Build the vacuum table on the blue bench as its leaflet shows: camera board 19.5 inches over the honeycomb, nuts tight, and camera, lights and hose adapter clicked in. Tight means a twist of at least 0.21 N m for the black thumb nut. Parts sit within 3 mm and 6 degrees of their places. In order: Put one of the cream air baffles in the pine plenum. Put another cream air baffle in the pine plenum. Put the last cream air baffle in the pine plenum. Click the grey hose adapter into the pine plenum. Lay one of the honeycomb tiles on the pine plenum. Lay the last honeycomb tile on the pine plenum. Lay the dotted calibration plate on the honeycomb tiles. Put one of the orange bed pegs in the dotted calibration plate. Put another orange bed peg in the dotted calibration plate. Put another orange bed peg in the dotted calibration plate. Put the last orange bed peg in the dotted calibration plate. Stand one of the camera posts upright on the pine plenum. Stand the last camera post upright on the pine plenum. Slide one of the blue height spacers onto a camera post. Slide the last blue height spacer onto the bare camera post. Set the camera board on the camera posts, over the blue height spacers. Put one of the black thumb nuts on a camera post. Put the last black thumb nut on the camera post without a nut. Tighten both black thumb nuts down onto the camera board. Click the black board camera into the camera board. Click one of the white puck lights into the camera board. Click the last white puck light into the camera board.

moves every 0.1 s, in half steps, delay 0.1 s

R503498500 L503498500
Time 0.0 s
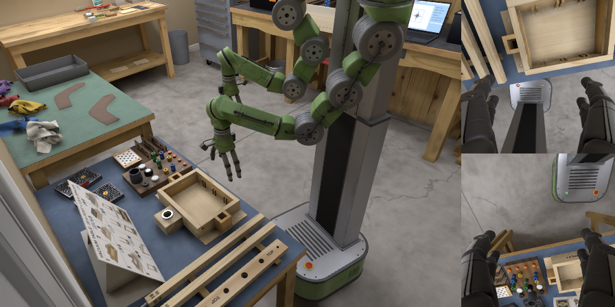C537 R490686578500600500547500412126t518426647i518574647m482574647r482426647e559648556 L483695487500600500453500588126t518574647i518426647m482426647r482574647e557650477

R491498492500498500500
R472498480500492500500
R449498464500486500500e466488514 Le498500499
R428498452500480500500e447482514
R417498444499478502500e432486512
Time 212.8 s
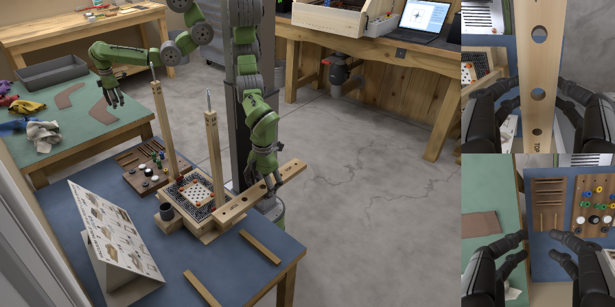C537 R349676597500600499564499423034t519475647i518525646m482525647r482475647e426624608 L513679436500600500565500424047t518531646i518468646m482468646r482532646e510628512

hold
hold
Lt500475492i501538485m501537486r501463486
Li501538485m501537486r501463486
Li501538485m501537486r501463486
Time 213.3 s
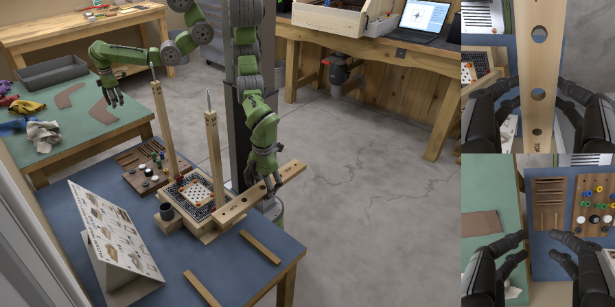C537 R350676596500600500564500423034t519475647i518525646m482525647r482475647e425624608 L514679435499600500565501424047t518531646i518468646m482468646r482532646e509628512

Li501538485m501537486r501464486
Li501538485m501537486r501464486
Li501538485m501537486r501464486
Li501537485m501537486r501464486
R503494500500502500500 Li501537485m501537486r501464486
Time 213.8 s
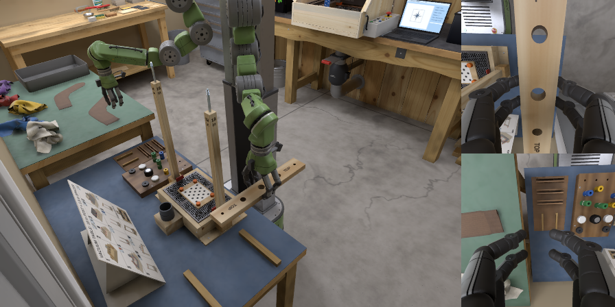C537 R349676597500600500564500423034t519475647i518525646m482525647r482475647e425624608 L513679436500600500565500424047t518532646i518468646m482468646r482532646e509628512

R501486498500508500500 Li501538485m501537486r501464486
R501490493499522502500 Li501538485m501537486r501463486
R505512484499540502500 Li501538485m501537486r501463486
R509532476497554503500 Li501538485m501537486r501463486
R508538473497560503500 Li501538485m501537486r501464486
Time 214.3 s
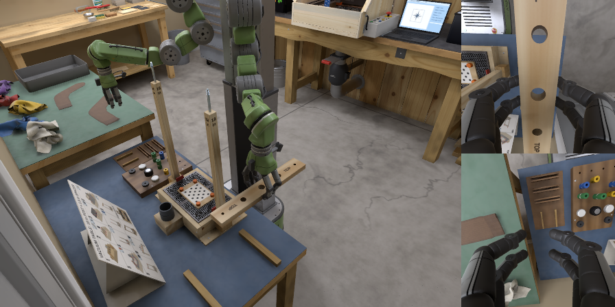C537 R350676594499600499550500413034t519475647i518525646m482525647r482475647e425623608 L513679436500600500565500424047t518532646i518468646m482468646r482532646e509628512

R507540472499560504500 Li501538485m501537486r501464486
R510542472499560504500 Li501538485m501537486r501464486
R514540473499562504500 Li501538485m501537486r501464486
R521538473499562504500 Li501538485m501537486r501464486
R530540473499562504500 Li501538485m501537486r501464486
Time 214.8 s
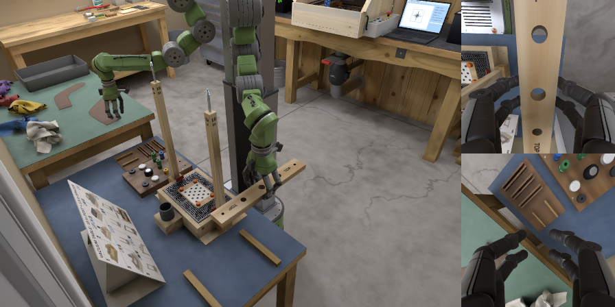C537 R352687586496600500494500400034t519475647i518525646m482525647r482475647e429625607 L513679436500600500565500424047t518532646i518468646m482468646r482532646e509628512

R540540473500560503500 Li501538485m501536486r501464486
R544540474502560504500 Li501538485m501536486r501464486
R544540474502562504500 Li501538485m501537486r501464486
R548540475500562503500 Li501538485m501537486r501463486
R552540477500562503500 Li501538485m501537486r501463486
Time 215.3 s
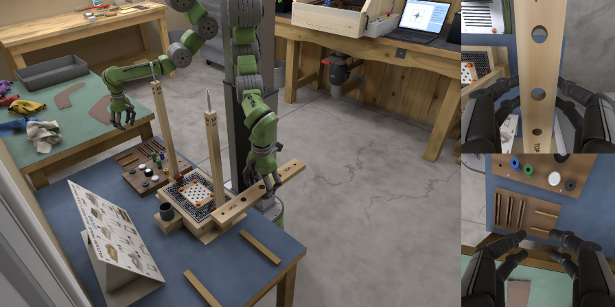C537 R361697579493600505445500417034t519475647i518525646m482525647r482475647e436626608 L513679436500600500565500424047t518532646i518468646m482468646r482532646e509628512

R555540483502562501500e522512508 Li501538485m502537486r501463486
R562540490502562501500 Li501538485m502537486r502464486
R569540497503560503500 Li502538485m502537486r502464486
R574540500503560503500 Li502538485m502537486r502464486
R577540503503562500500 Li502538485m502536486r502464486
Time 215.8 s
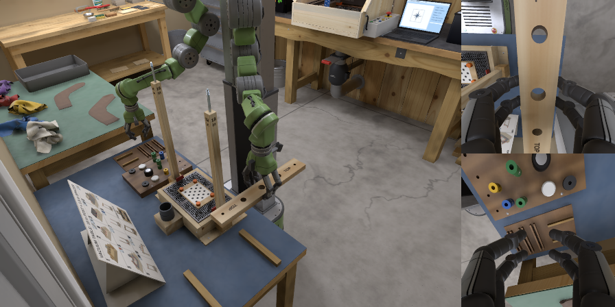C537 R378709574496599511406500467034t519475647i518525646m482525647r482475647e442628610 L513679436500600500565500424047t518532646i518468646m482468646r482532646e509628512

R576540505501562498500 Li502538485m502536486r502464486
R570542505501556498500 Li502538485m502536486r502464486
R559542504501548498500 Li502538485m502537486r502463486
R542540503501534498500 Li502538485m502537486r502463486
R522538502500516500500 Li502538485m502537486r502463486
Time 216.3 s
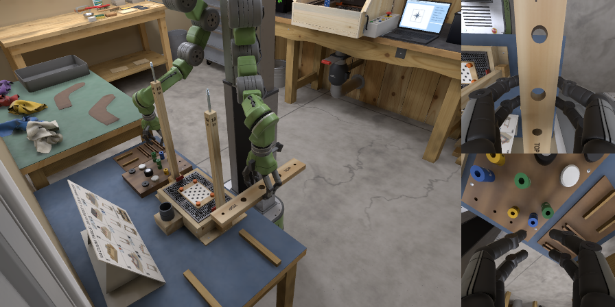C537 R397720575502599515401500516034t519475647i518525646m482525647r482475647e447628614 L513679436500600500565500424047t518532646i518468646m482468646r482532646e509628512

R506528502 Li502538485m502537486r502463486
R500512503 Li502538485m502537486r502464486
R499502502498500499500 Li502538485m502537486r502464486
Li502538485m502536486r502464486
Li502538485m502536486r502464486
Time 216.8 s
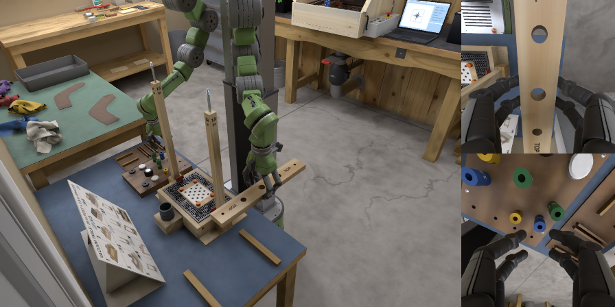C537 R401727575504599515404500527034t519475647i518525646m482525647r482475647e447630614 L513679436500600500565500424047t518532646i518468646m482468646r482532646e509628512

Li502538485m502536486r502464486
R500500503 Li502538485m502537486r502463486
R499500504 Li502538485m502537486r502463486
Li502538485m502537486r502463486
Li502538485m502537486r502463486
Li502538485m502537486r502464486
Li502538485m502536486r502464486
R500502503e494490495 Li502538485m502536486r502464486
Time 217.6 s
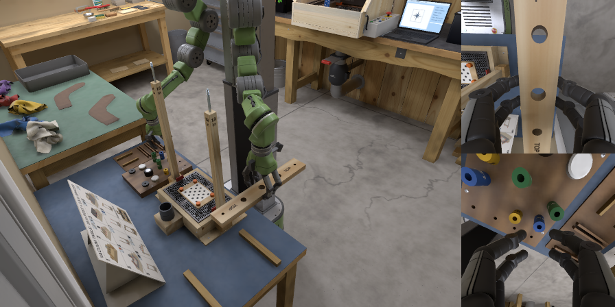C537 R400727575504599514404500527034t519475647i518525646m482525647r482475647e447630614 L513679436500600500565500424047t518532646i518468646m482468646r482532646e509628512

R499518504e492498491 Li502538485m502536486r502464486e500492500
R497536503 Li502538485m502537486r502463486
R497540503 Li502538485m502537486r502463486
R499532502 Li502538485m502537486r502463486
R500518503 Li502538485m502537486r502463486
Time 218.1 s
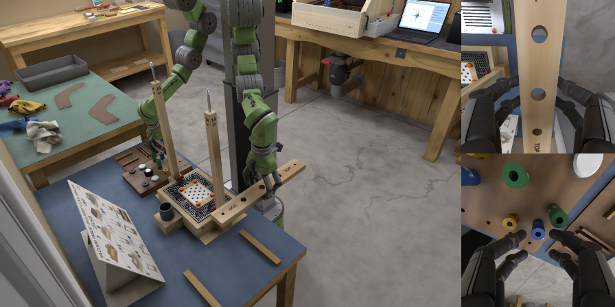C537 R400734575505599515404501527034t519475647i518525646m482525647r482475647e444631612 L513679436500600500565500424047t518532646i518468646m482468646r482532646e509627512

R502506501 Li502538485m502536486r502464486
R502500501 Li502538485m502536486r502464486
Li502538485m502536486r502464486
Rt500502500i500498500m500498500r500502500 Li502538485m502537486r502463486
Rt500505500i500493500m500495500r500508500 Li502538485m502537486r502463486
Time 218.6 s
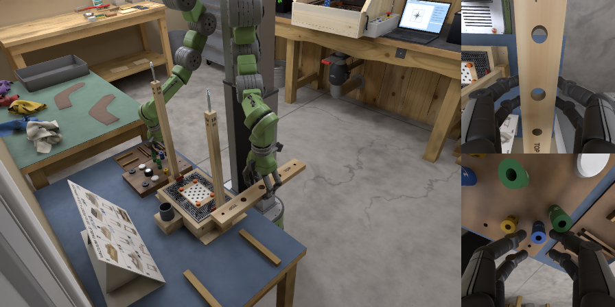C537 R400736575504599514404500527034t519475647i518525646m482525647r482475647e444632611 L513679436500600500565500424047t518532646i518468646m482468646r482532646e509627512

Ri500490500r500507500 Li502538485m502537486r502463486
Rt500505500i500495500m500495500 Li502538485m502536486r502463486
Rt500505500i500495500m500495500r500505500 Li502538485m502536486r502464486
Rt500505500m500495500 Li502538485m502536486r502464486
Rt500502499i500495499m500496499r500504499 Li502538485m502537486r502463486
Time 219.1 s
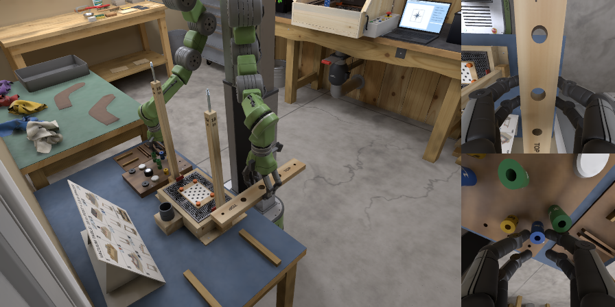C537 R400736575504599514404500527020t519482647i518517647m482518647r482483647e444632611 L513679436500600500565500424047t518532646i518468646m482468646r482532646e509627512

Rt500507496i500486494m500489495r500511495 Li502538485m502537486r502463486
R500498503t500513494i500478490m500482492r500518491 Li502538485m502537486r502463486
R500478503t500515494i500478490m500482492r500518492 Li502538485m502536486r502463486
R499454502t500516494i500478490r500513494 Li502538485m502536486r502464486
R498430496500494500500 Li502538485m502536486r502464486
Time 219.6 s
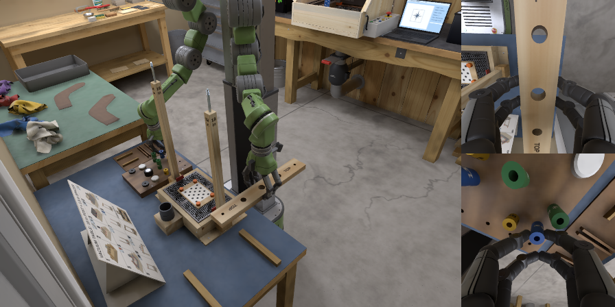C537 R400732575504599514404500527016t519483646i518515646m482506642r482495642e444631612 L513679436500600500565500424047t518532646i518468646m482468646r482532646e509627512

R493410487500486500500 Li502538485m502536486r502463486
R481398467502468501500 Li502538485m502536487r502463486
R470394445501450498500 Li502538485m502537487r502463486
R463392432501440498500 Li502538485m502537487r502463486
R461392427501436498500 Li502538485m502537486r502464486
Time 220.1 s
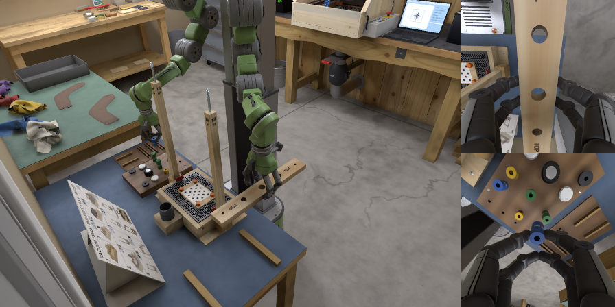C537 R395707566499599515400500498016t519483646i518515646m482506642r482495642e445624613 L513679436500600500565500424047t518531646i518468646m482468646r482532646e509627512

R462394429501436498500 Li502538485m502537486r502464486
R462394429500436500500 Li502538485m502536486r502464486
R464394430500436500500 Li502537485m502536486r502464486
R463394432500436500500 Li502537485m502536486r502464486
R461394433500436500500 Li502538485m502536486r502464486
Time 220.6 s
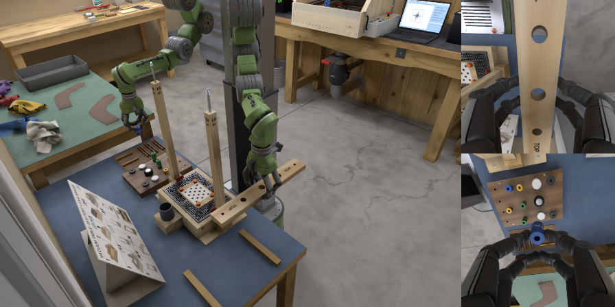C537 R384678546490599512419499441016t519483646i518515646m482506642r482495642e437617602 L513679436500600500565500424047t518531646i518468646m482468646r482532646e509627512

R463394432500438500500 Li502538485m502537486r502464486
R463394432500438500500 Li502538485m502537486r502464486
R463392432500436500500 Li502538485m502537486r502464486
R461394433500438500500 Li502538485m502536486r502464486
R461394433500438500500 Li502538485m502536486r502464486
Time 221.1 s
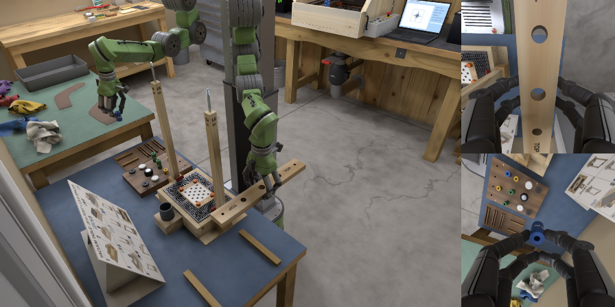C537 R374648526485599505468500405016t519483646i518515646m482506642r482495642e426606586 L513679436500600500565500424047t518531646i518468646m482468646r482532646e509627512

R461394433499436502500 Li502537485m502536486r502464486
R461392433497436500500 Li502538485m502536486r502464486
R461392433497438500500 Li502538485m502537486r502464486
R461390433499438502500 Li502538485m502537486r502464486
R461390433499436502500 Li502538485m502537486r502464486
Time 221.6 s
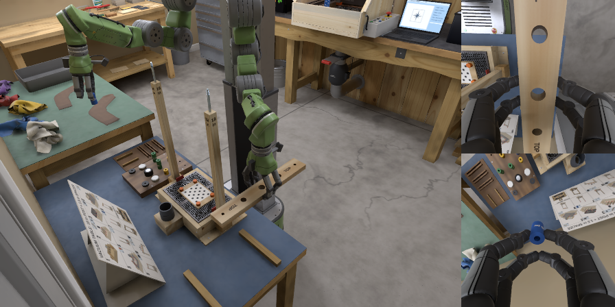C537 R363620506486599496528500404016t519483646i518515646m482506642r482495642e414589569 L513679436500600500565500424047t518531646i518468646m482468646r482532646e509627512

R463392432496436502500 Li502538485m502536486r502464486
R475396429496438502500 Li502538485m502536486r502464486
R493402425496440502500 Li502538485m502536486r502464486
R530424424496446502500 Li502538485m502536486r502464486
R563450425496454502500 Li502538485m502536486r502464486
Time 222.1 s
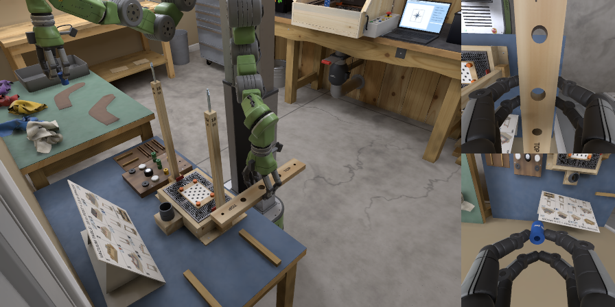C537 R357592485491599489577500436016t519483646i518515646m482506642r482495642e403564552 L513679436500600500565500424047t518531646i518468646m482468646r482532646e509627512

R592474430496464502500 Li502538485m502537486r502464486
R611488438497472500500e548496462 Li502538485m502537486r502464486
R621496446499474502500e556504465 Li502538485m502536486r502464486
R621498451499476502500e558504470 Li502538485m502536486r502464486
R625500457498476499500e558502475 Li502538485m502536486r502464486
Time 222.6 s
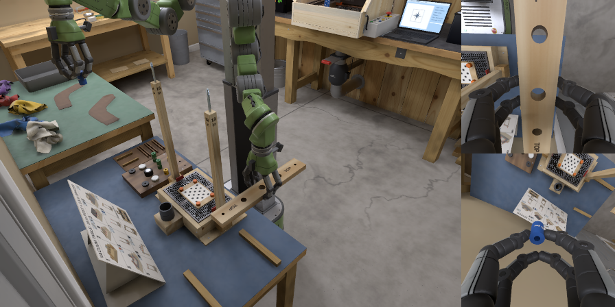C537 R385587466494599486593501463016t519483646i518515646m482506642r482495642e413558542 L513679436500600500565500424047t518531646i518468646m482468646r482532646e509627512

R626498465498476499500e559500478 Li502538485m502536486r502464486
R628498472498476499500e562500480 Li502538485m502536486r502464486
R630498476498476499500e561498482 Li502538485m502537486r502464486
R632498483500476500500e561498485 Li502538485m502537486r502464486
R631498487500476500500e561500488 Li502538485m502536486r502464486
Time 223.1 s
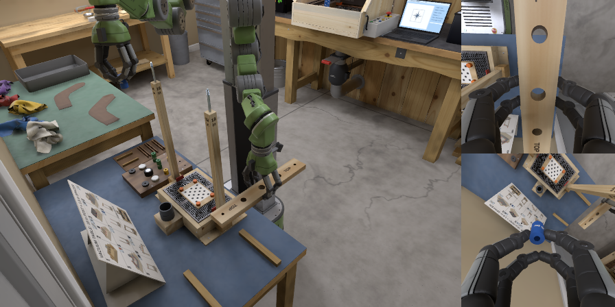C537 R420588456497599484599500485016t519483646i518515646m482506642r482495642e431558536 L513679436500600500565500424047t518531646i518468646m482468646r482532646e509627512

R632498496498474499500 Li502538485m502536486r502464486
R632498501498474499500 Li502538485m502536486r502464486
R630500507500476500500 Li502538485m502536486r502464486
R629500511501476498500 Li502538485m502536486r502464486
R617498514500478497500 Li502538485m502536486r502464486
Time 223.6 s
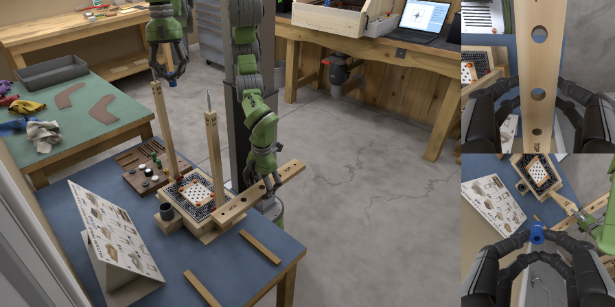C537 R457588455500599484600501508016t519483646i518515646m482506642r482495642e448558535 L513679436500600500565500424047t518531646i518468646m482468646r482532646e509627512

R598498515498482499500 Li502538485m502537486r502464486
R570508512500488500500 Li502538485m502537486r502464486
R539518509500492500500 Li502538485m502536486r502464486
R515516507 Li502538485m503536486r502464486
Li502538485m503536486r503464486
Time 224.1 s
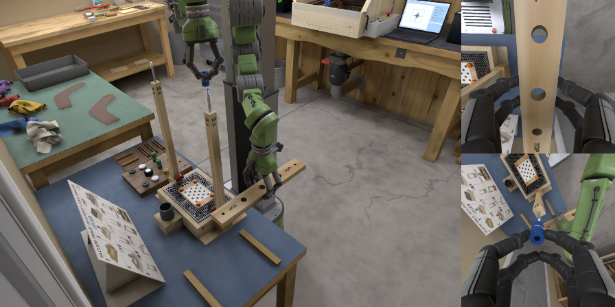C537 R477590457503599484598501521016t519483646i518515646m482506642r482495642e460559536 L513679436500600500565500424047t518531646i518468646m482468646r482532646e509627512

R499498504500500497500 Li502538485m503536486r503464486
Li502538485m503536486r503464486
Li502538485m503536486r503464486
R501502506 Li503538485m503536486r503464486
R503506505e504510495 Li503538485m503536486r503464486
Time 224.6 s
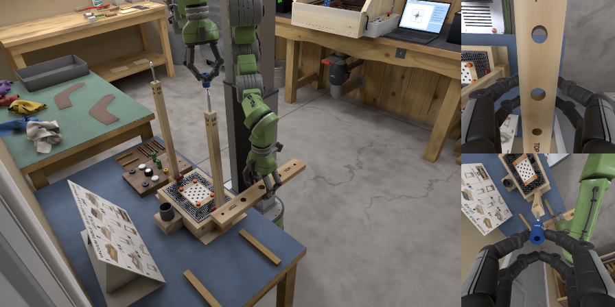C537 R477591457504599484598500521016t519483646i518515646m482506642r482495642e460560536 L513679436500600500565500424047t518531646i518468646m482468646r482532646e509627512

R502506504e504510495 Li503538485m503536486r503464486
R501504506e503506497 Li503538485m503536486r503464486
R498504506e503508497 Li503538485m503536486r503464486e501498496
R501508506 Li503538485m503536486r503464486
R501510506 Li503538485m503536486r503464486
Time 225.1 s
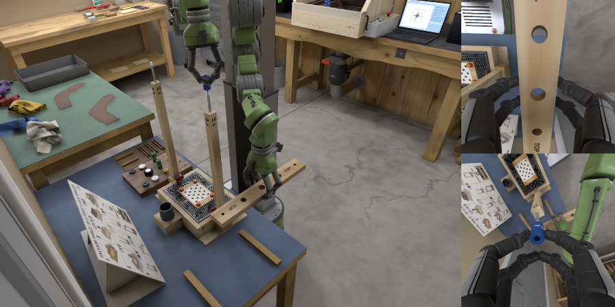C537 R477593457504599484598500521016t519483646i518515646m482506642r482495642e460562536 L513679436500600500565500424047t518531646i518468646m482468646r482532646e509627512

R501508506 Li503538485m503536486r503464486
R499504504 Li503538485m503536486r503464486
Li503538485m503536486r503464486
Li503538485m503536486r503464486
Li503538485m503536486r503464486
Li503538485m503536486r503464486
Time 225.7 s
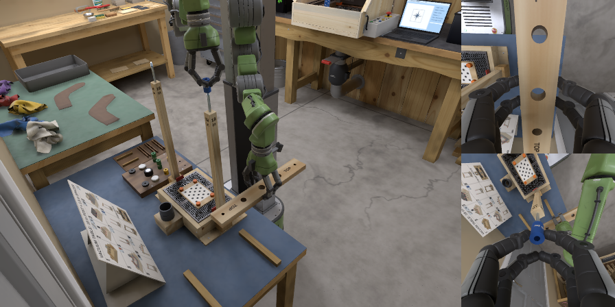C537 R477594456504599484598500521016t519483646i518515646m482506642r482495642e460564536 L513679436500600500565500424047t518531646i518468646m482468646r482532646e509627512

Li503538485m503536486r503464486
R501498508 Li503538485m503536486r503464486
Li503538485m503536486r503464486
Li503538485m503536486r503464486
Li503538485m503536486r503464486
Li503538485m503536486r503464486
Li503538485m503536486r503464486
R501502506499500502500 Li503538485m503536486r503464486
R501514506500500503500 Li503538485m503536486r503464486
R501524506 Li503538485m503536486r503464486
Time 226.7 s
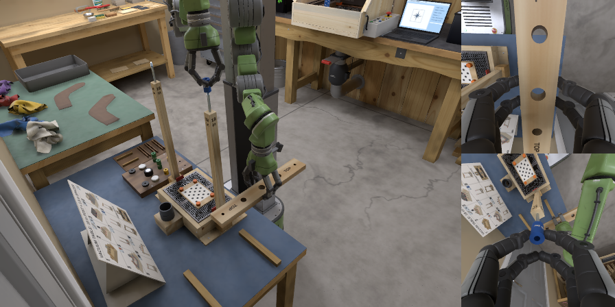C537 R477594457504599484598500521016t519483646i518515646m482506642r482495642e460565536 L513679436500600500565500424047t518531646i518468646m482468646r482532646e509627512

R499530504 Li503538485m503536486r503464486
R499536504 Li503538485m503536486r503464486
R499542504 Li503538485m503536486r503464486
R501542506 Li503538485m503536486r503464486
R501538506 Li503538485m503536486r503464486
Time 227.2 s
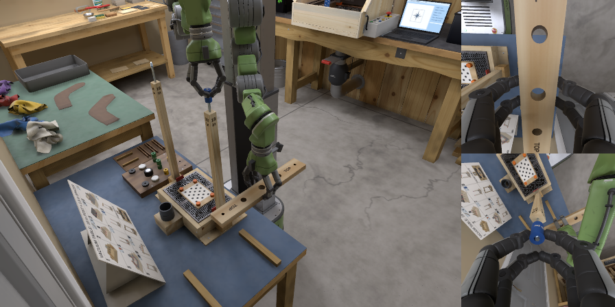C537 R477604457503599485598501521016t519483646i518515646m482506642r482495642e460572536 L513679436500600500565500424047t518531646i518468646m482468646r482532646e509627512

R501530506 Li503538485m503536486r503464486
R499520504 Li503538485m503536486r503464486
R499512504t500516493i500479491 Li503538485m503536486r503464486
Li503538485m503536486r503464486
Li503538485m503536486r503464486
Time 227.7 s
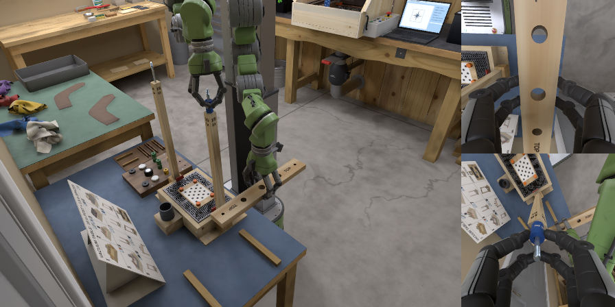C537 R477612457503599485598501521016t519483646i518515646m482506642r482495642e460578537 L513679436500600500565500424047t518531646i518468646m482468646r482532646e509627512

Li503538485m503536486r503464486
Lt499475492i503538485m503536486r503464486
Rt500509497i500488496m500494498r500506498 Li503538485m503536486r503464486
Rt500501500i500499500m500499500r500501500 Li503538485m503537486r503464486
Rt500499500i500501500m500501500r500499500 Li503538485m503537486r503464486
Rt500498500i500501500m500501500r500499500 Li503538485m503537486r503464486
Rt500498500i500501500m500502500r500498500 Li503538485m503537486r503464486
Rt500498500i500502500m500503500r500497500 Li503538485m503537486r503464486
Rt500493500i500507500m500511502r500488502 Li503538485m503537486r503464486
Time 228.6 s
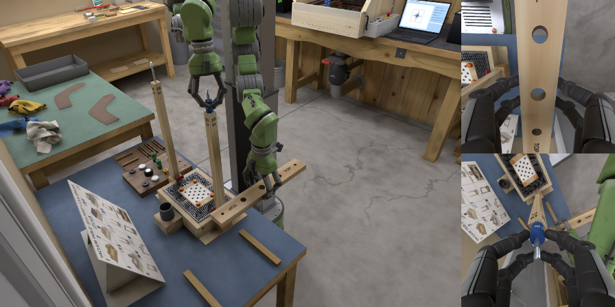C537 R477612457503599485598501521021t519481646i518517646m482508643r482493643e460578537 L513679436500600500565500424047t517532646i518468646m482468646r482532646e509627512

Rt500494500i500507500m500513503r500486503 Li503538485m503537486r503464486
Rt500496500m500512503r500487503 Li503538485m503537486r503464486
Rm500508502r500491502 Li503538485m503537486r503464486
Li503538485m503537486r503464486
Rm500503501r500497501 Li503538485m503537486r503464486
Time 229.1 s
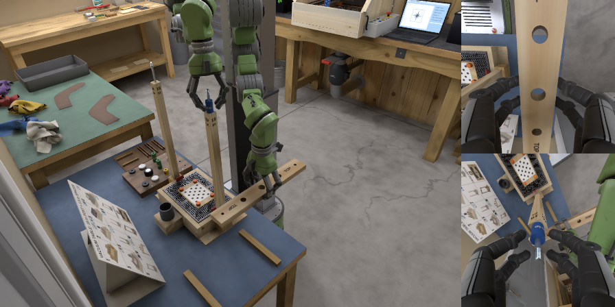C537 R477612457503599485598501521034t519475646i518524646m482522646r482478646e460578537 L513679436500600500565500424047t517532646i518468646m482468646r482532646e509627512

Li503538485m503537486r503464486
Li502538484m503537486r503464486
Rr500499500 Li502538484m503537486r502464486
R501486506 Li502538485m502537486r502464486
R501464506 Li502538485m502537486r502464486
R501442506 Li502538485m502537486r502464486
R499430504 Li502538485m502537486r502464486
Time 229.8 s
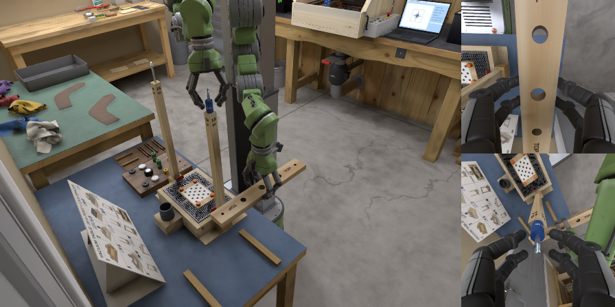C537 R477610457503599485598501521034t519475646i518525646m482525647r482475646e460575537 L513679436500600500565500424047t517532646i518468646m482468646r482532646e509627512

R492430504 Li502538485m502537486r502464486
R473438502500504500500 Li502538484m502537486r502464486
R442452499500512500500 Li502538484m502537486r502464486
R403476496500518500500 Lt501474492i502538485m502537486r502464486
R377494494500522500500e443504491 Li502538485m502537486r502464486e501498496
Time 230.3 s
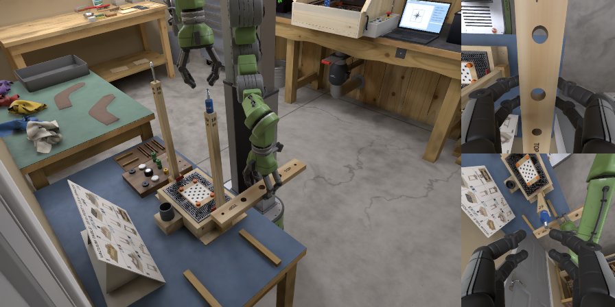C537 R471592456502599485598501517034t519475646i518525646m482525647r482475646e457561536 L513679436500600500565500424047t517532646i518468646m482468646r482532646e509627512

R367500496500524500500 Li502538484m502537486r502464486
R368498502499524502500 Li502538484m502537486r502464486
R370498508499524502500 Lt500475492i502537485m502536487r502464487
R375498515500524500500 Li502537485m502536487r502464487
R376498521500524500500 Li502537485m502536487r502464487
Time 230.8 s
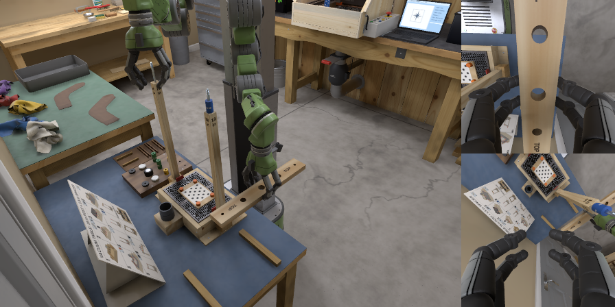C537 R435591455499599484600501495034t519475646i518525646m482525647r482475646e440562535 L513679436500600500565500424047t518532646i518468646m482468646r482532646e509627512

R372498525499524502500 Li502537485m502536487r502464487
R373500531500524503500 Li502537485m502536487r502464487
R375500538502524501500e438504510 Li502537485m502536487r502464487e500498497
R377498542500524500500 Li502537485m502536487r502464487
R380498547499524502500 Li502537485m502536487r502464487
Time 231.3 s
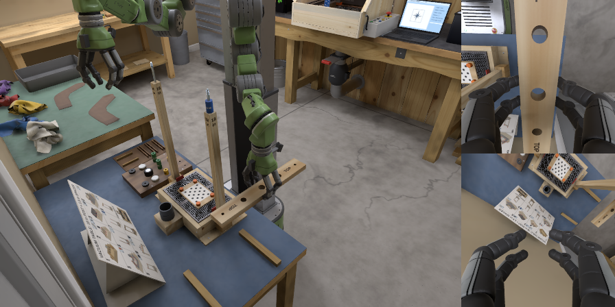C537 R404591460495599485597501475034t519475646i518525646m482525647r482475646e423561538 L513679436500600500565500424047t518532646i518468646m482468646r482532646e509627512

R382498554499524502500 Li502537485m502536487r502464487
R383498560500524500500 Li502537485m502536487r502464487
R386496565500524500500 Li502537485m502536487r502464487
R397508571500520503500 Li502537485m502536487r502464487
R419534579500508503500 Li502537485m502536487r502464487
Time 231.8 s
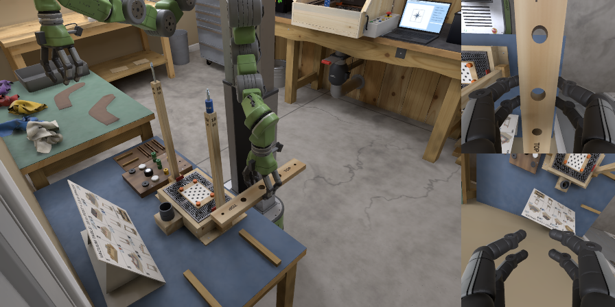C537 R367591475492599487587500452034t519475646i518525646m482525647r482475646e407561545 L513679436500600500565500424047t518532646i518468646m482468646r482532646e509627512

R457558579500490500500 Li502537485m502536487r502464487
R508584570500470500500 Li502537485m502536487r502464487
R546600560502458501500e535598556 Li502537485m502536487r502464487e500498497
R563604556503454500500e545586559 Li502537485m502536487r502464487e500496497
R564602554501452498500 Li502537485m502536487r502464487
